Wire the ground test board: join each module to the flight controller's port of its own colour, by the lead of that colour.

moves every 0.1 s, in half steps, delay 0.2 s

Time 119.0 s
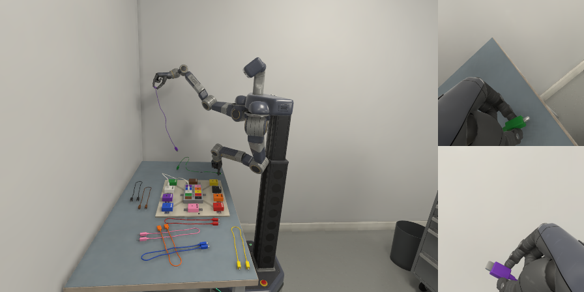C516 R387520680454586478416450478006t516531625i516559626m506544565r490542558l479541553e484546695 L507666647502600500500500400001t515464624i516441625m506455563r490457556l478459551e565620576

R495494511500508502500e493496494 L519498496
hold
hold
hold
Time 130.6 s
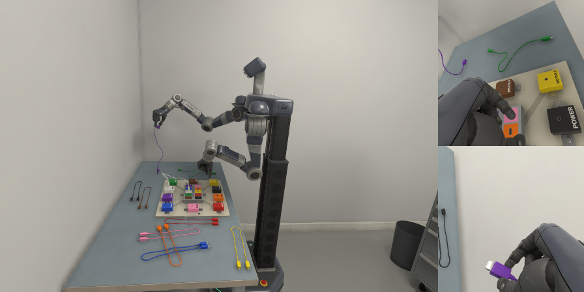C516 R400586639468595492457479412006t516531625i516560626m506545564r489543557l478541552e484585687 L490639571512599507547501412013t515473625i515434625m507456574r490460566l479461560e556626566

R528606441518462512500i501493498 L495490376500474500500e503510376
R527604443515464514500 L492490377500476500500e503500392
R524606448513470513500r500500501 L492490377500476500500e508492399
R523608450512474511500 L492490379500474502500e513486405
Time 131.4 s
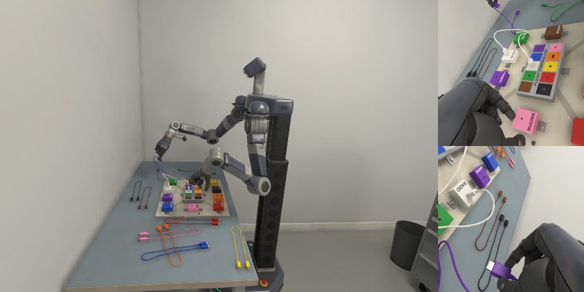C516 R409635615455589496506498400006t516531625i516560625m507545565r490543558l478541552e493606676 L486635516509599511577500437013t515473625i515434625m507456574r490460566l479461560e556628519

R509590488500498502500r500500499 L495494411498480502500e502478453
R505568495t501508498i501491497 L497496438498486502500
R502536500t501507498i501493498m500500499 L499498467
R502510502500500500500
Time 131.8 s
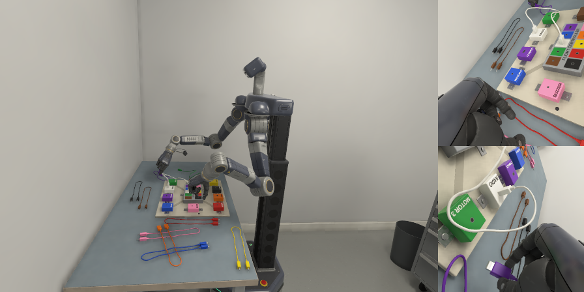C516 R411657610453588495510500401006t516531625i516559625m507545565r490543558l478541552e498614671 L485633494507599513587500451013t515473625i515434625m507456574r490460566l479461560e558623506

Rm500499500 L502498502500500500500
Rm500500501
hold
hold
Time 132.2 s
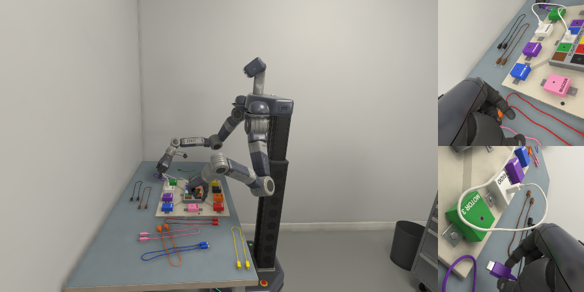C516 R411660610453588495511500401006t516531624i516560625m507544564r490543557l478541552e499615670 L484633491507599512588500452013t515473625i515434625m507456574r490460566l479461560e558622504

hold
R499496504 L503500505
hold
R501498504
hold
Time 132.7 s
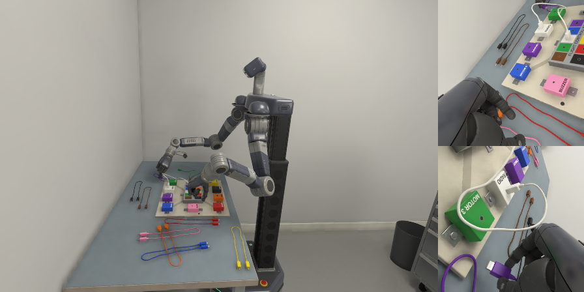C516 R411660610453588495511500401006t516531624i516560625m507545565r490543557l478541552e499614670 L484633491507599512588500452013t515473625i515434625m507456574r490460566l479461560e558622504

hold
R504512501
R508526502500500502500
R508530502
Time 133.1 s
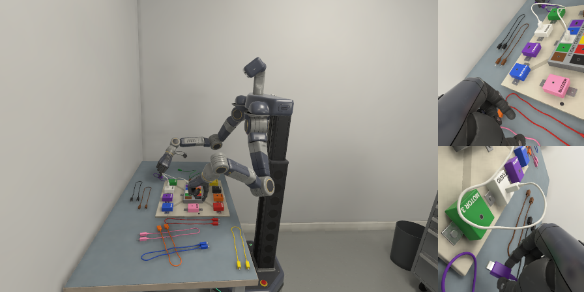C516 R411660611453588495511500401006t516531624i516560625m507545565r490543557l478541552e499614670 L484633491507599512588500452013t515473625i515434625m507456574r490460566l479461560e558622504

R508524502
R512510503500500498500
R518500504501500494500i501492498
R520492504500500492500i501493498e500496510
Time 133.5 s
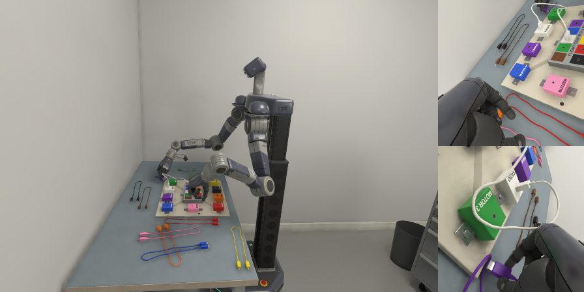C516 R411665611452588495510500401006t516531624i516560625m507545565r490543557l478541552e501616669 L484633491507599512588500452013t515473625i515434625m507456574r490460566l479461560e558622504

R520492502500500492500 L502498502
R520494502502500490500r500500501
R518496502502500490500t500508498
hold
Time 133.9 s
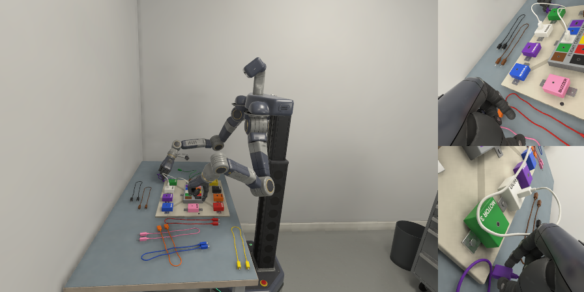C516 R415665611456590495511500401006t516531624i516560625m507545565r490543557l478541552e502616670 L484633491507599512588500452013t515473625i515434625m507456574r490460566l479461560e558622504

R503498503
hold
hold
hold
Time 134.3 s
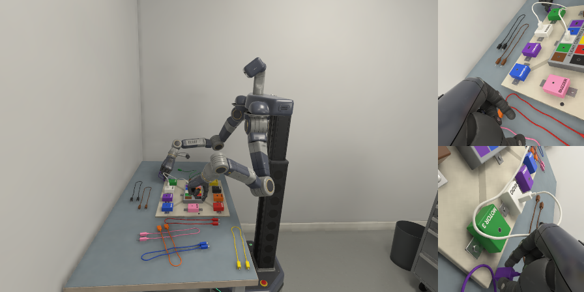C516 R418665611461592496510500401006t515531624i516560625m507545565r490543558l478541552e502616671 L484633492507599512588500452013t515473625i515434625m507456574r490460566l479461560e558622504

hold
R502500498
hold
R504500501
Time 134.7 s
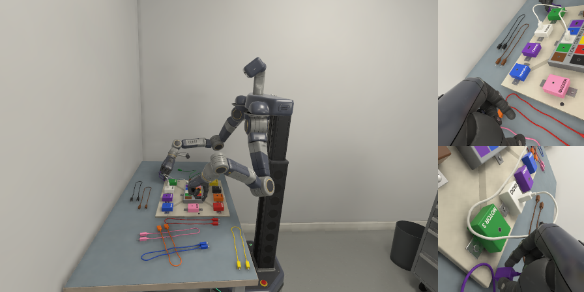C516 R418665612461592496510500401006t515531624i516560625m507545565r490543558l478541552e502616671 L484633492507599512588500452013t515473625i515434625m507456574r490460566l479461560e558622504

hold
hold
hold
hold
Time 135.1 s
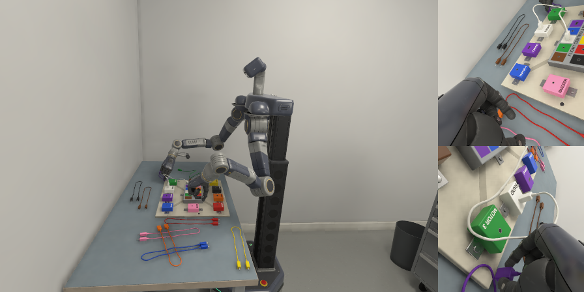C516 R418665611461592496510500401006t515531624i516560625m507545565r490543558l478541552e502616670 L484633492507599512588500452013t515473625i515434625m507456574r490460566l479461560e558622504

R500480498
R505460495500498500500t501509498i501492498r500500499
R530442484500496502500m500500499
R560436470499496506500i501491497r500500498l501500499
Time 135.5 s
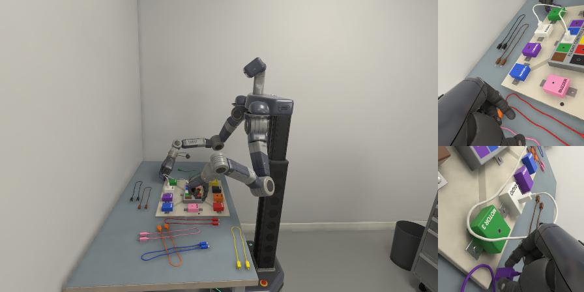C516 R418663611461592496510500401006t515531624i516560625m507545565r490543558l478541552e502616671 L484633492507599512588500452013t515473625i515434625m507456574r490460566l479461560e558622504

R583446457500494508500t501510498i502490497m500500498
R597462450502492511500t501512497i502488496e555528494
R604478445500492510500t501514496i502487496r500501499
R604488445500492510500t501516495i502485495
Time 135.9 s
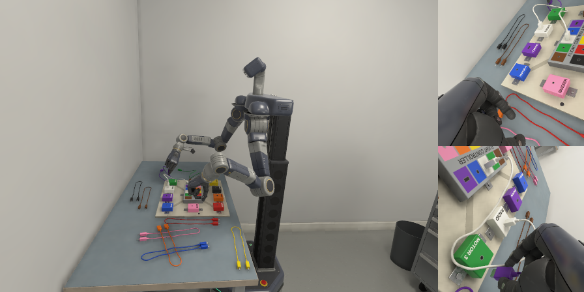C516 R429651605457590495514501401005t515532624i516560625m507545564r490542557l478541551e508619672 L484633492507599512588500452013t515473625i515434625m507456574r490460566l479461560e558622504

R602500447500492508500t502517494i503483494
R595512451500492508500t502515495i503485494
R567516466501494506500t501513496i502487495l500501500
R534510477499496506500t501511497i501488496e577512402
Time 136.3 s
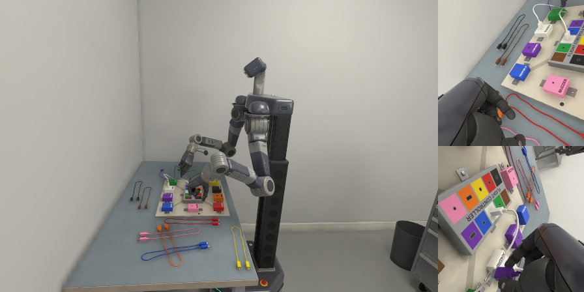C516 R449648594451587493519502402005t515532624i516560626m507545563r490543556l479541551e526628664 L484633492507599512588500452013t515473625i515434625m507456574r490460566l479461560e558622504

R523516487t501509498i501491498e571502391
R519514496500498498500e544496430
R512508501i501491497
Rt501510497i501490496
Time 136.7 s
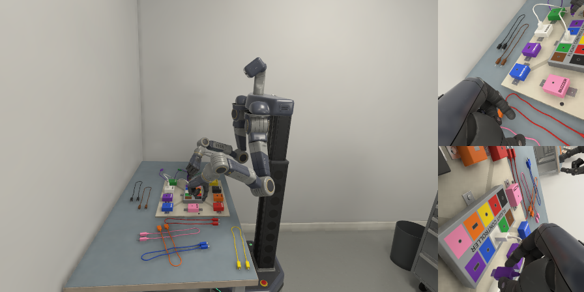C516 R461651586447584490523503403005t515532624i515560626m507545563r490543556l478542551e546631642 L484633491507599512588500452013t515473625i515434625m507456574r490460566l479461560e557622504

Rt501509498i501491497
hold
hold
Rt501509497
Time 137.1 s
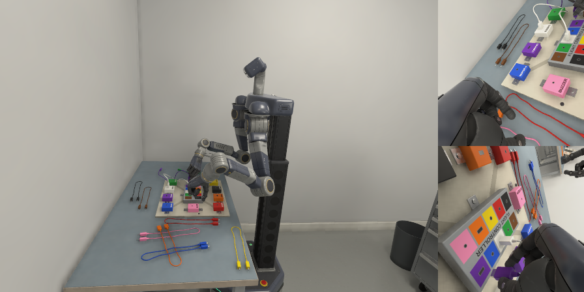C516 R462652586448585490523503403005t515532625i516560625m507545563r490543556l478542551e548631639 L484633492507599512588500452013t515473625i515434625m507456574r490460566l479461560e557622504

hold
R502502502498502500500
R503510505495508497500
R503518505493514496500
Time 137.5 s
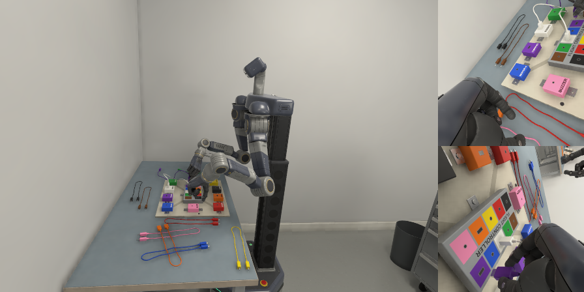C516 R462652586448585490523503403005t515532624i515560626m507545563r490543556l478542551e547631640 L484633491507599512588500452013t515473625i515434625m507456574r490460566l479461560e558622504

R503518505493514496500
R503512505495510497500
R502508502
R500506502
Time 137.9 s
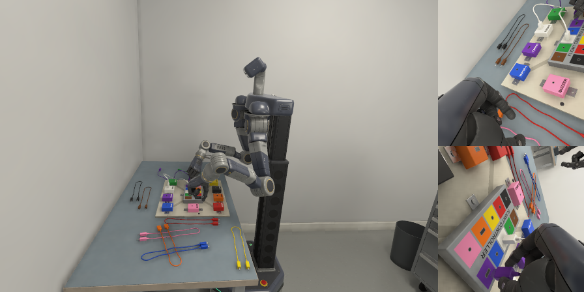C516 R463655586449586490516499401005t515532624i515560626m507545563r490543556l478542551e554629631 L484633491507599512588500452013t515473625i515434625m507456574r490460566l479461560e558622504

R500504502
R500504500
R502504500498502500500
R502504502496504499500
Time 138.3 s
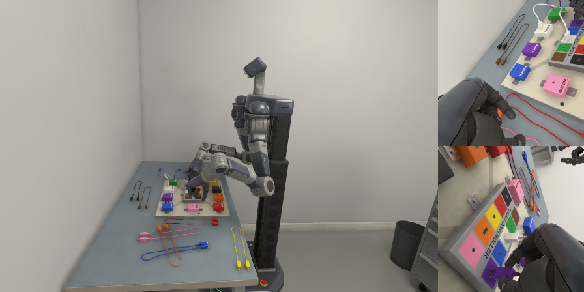C516 R463657587450586490513497401005t515532624i515560626m507545563r490543556l478542551e554628630 L484633491507599512588500452013t515473625i515434625m507456574r490460566l479461560e557622504

R501502504488504499500
R501502504484502498500i502490497
R502502502494500501500t502511497i502488496
R500504500510500502500t503513496i503486495
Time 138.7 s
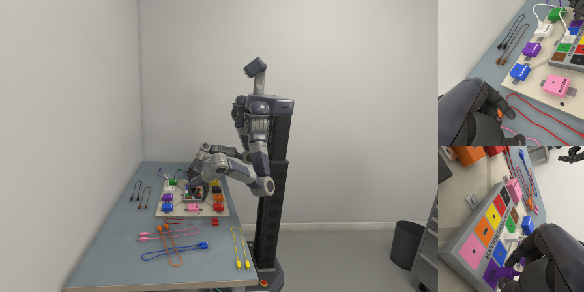C516 R462658587450586488511492401005t514532624i515560626m507545563r490543556l478542551e556627628 L484633491507599512588500452013t515473625i515434625m507456574r490460566l479461560e557622504

R503504497524502501500t503515495i502484494e493504511
R502502498526502502500t503517495i502483494
R500502502512502503500t503518494i503481493
R499504506496502501500
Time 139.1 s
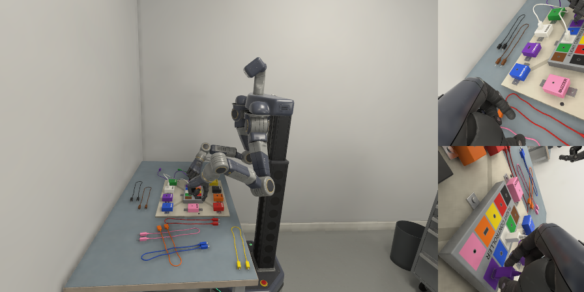C516 R463658586450586493511498401005t514532624i516560625m507545563r490543556l478542551e556628628 L484633491507599512588500452013t515473625i515434625m507456574r490460566l479461560e557622504

R501504506490500500500
R501504506490500498500i503482493
hold
hold
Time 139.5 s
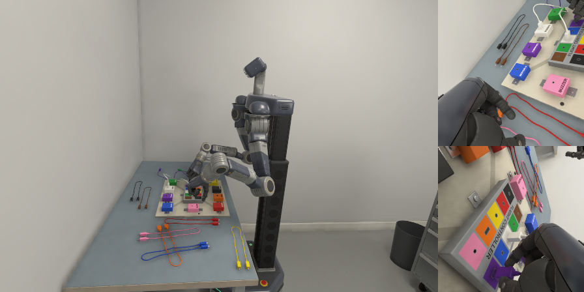C516 R463658586449586494510499400004t515533624i516560625m507545563r490543556l478542551e556627628 L484633491507599512588500452013t515473625i515434625m507456574r490460566l479461560e557622504

hold
Rt505525490i504474488
Rt505528489i504472487
Rt505528488i505471486
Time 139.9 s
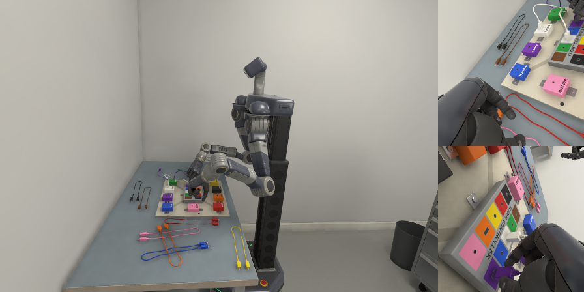C516 R463658586449586492510496401004t514533624i517560625m507545563r490543556l478542551e556627628 L484633491507599512588500452013t515473625i515434625m507456574r490460566l479461560e557622504

hold
hold
R499504506496500499500i505472487
R496504507494500499500
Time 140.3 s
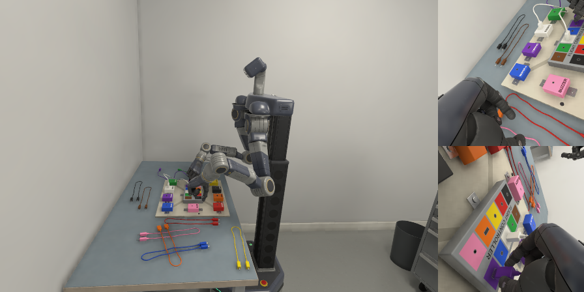C516 R463658586449586492510496401004t515533624i516560625m507545563r490543556l478542551e556627628 L484633491507599512588500452013t515473625i515434625m507456574r490460566l479461560e557622504

R496508507494502499500
R498514508496504499500
R499516506496504499500
R498518508
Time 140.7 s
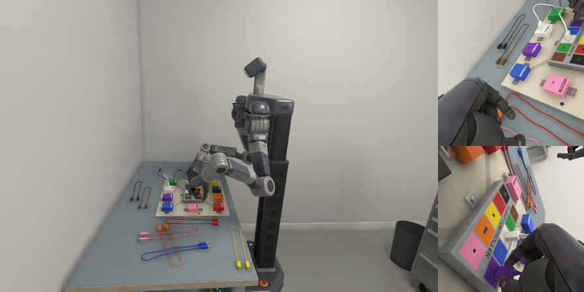C516 R462658587450586489509493401003t515534624i516560626m507545563r490543556l478542551e556627628 L484633491507599512588500452013t515473625i515434625m507456574r490460566l479461560e557622504

hold
hold
hold
Rt506526489i505471486
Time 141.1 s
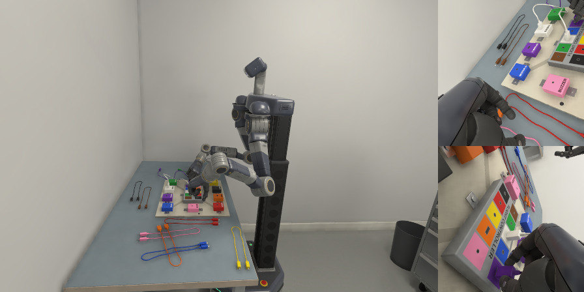C516 R462660587449585488508490401003t514534623i516561626m507545563r490543556l478542551e557627626 L485633491507599512588500452013t515473625i515434625m507456574r490460566l479461560e557622504

hold
Rt507531486i507466482
Rt508534484i508463480
R497510505500502500500t508534483i508463479
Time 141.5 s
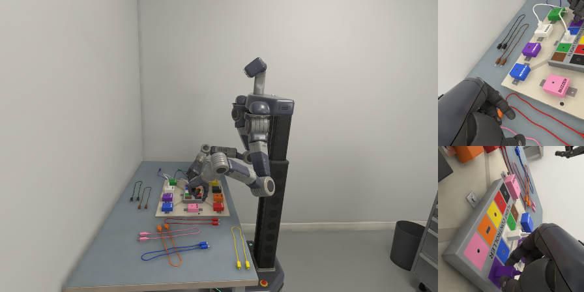C516 R462660587450585488508490401003t514534623i515561625m507545563r490543556l478542551e557627627 L485633491507599512588500452013t515473625i515434625m507456574r490460566l479461560e557622504

R496514507498502500500
R496518509498504500500t508535483
hold
R496518507500502498500t506535482
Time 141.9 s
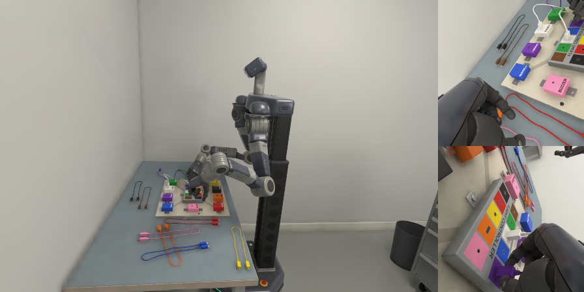C516 R462660587449585487507489401003t514535623i515561625m507545563r490543556l478542551e557627626 L485633491507599512588500452013t515473625i515434625m507456574r490460566l479461560e557622504

hold
hold
R500506502510496500500e493504505
R502496498518492500500
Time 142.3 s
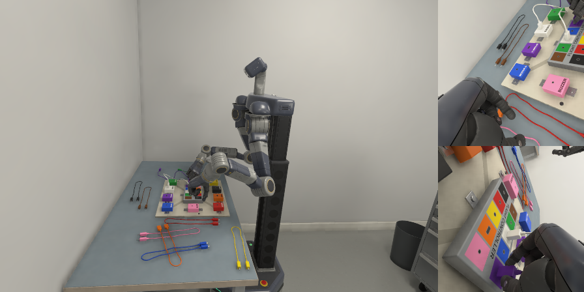C516 R462661587449585486506487401002t513535623i515561625m507545563r490543556l478542551e558626625 L485633491506599512588500452013t515473625i515434625m507456574r490460566l479461560e557622504

R502494498515494499500
hold
R504496501t504533484i507466482
Rt502526489i505473488m500501499r500500499l500500499
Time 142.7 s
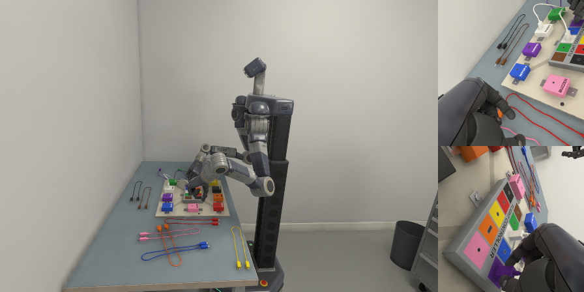C516 R462660587450586492509496401003t515535623i515561625m507545563r490543556l478542551e556628628 L484634491507599512588500452013t515473625i515434625m507456574r490460566l479461560e557622504

Rt502524490i505475489
Rt502528488i505471487
Rt502523491i504476490
Rt501508498i502492498
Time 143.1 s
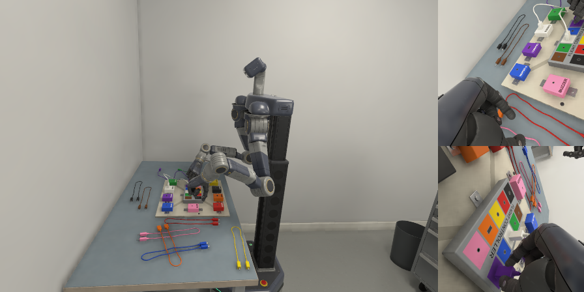C516 R462660587450586492509496401004t515534624i515561625m507545562r490543555l478542550e556628628 L484633491507599512588500452013t515473625i515434625m507456574r490460566l479461560e557622504

Rt500499500i498501500
Rt500497500i493507501
Rt501496500i496508501
Rt501496500i498509501
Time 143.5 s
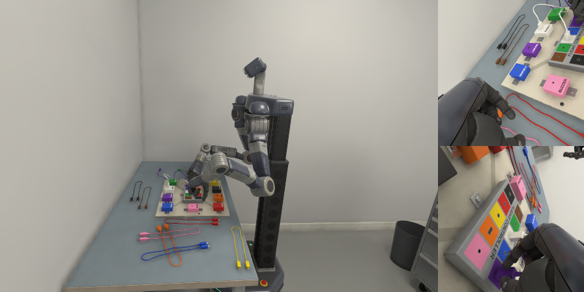C516 R463660587450586492510496401003t514533624i519557625m507546562r490543555l478542550e556627628 L485633492507599512588500452013t515473625i515434625m507456574r490460566l479461560e557622504

Rt501494500i498510500m500499505r500497503l500499503
Ri499505500m500499506r500498506l501498506
Rt500497501i499502500m500498508r500499504l501498504
R503498503i500499500m500499507r500499506l501498505
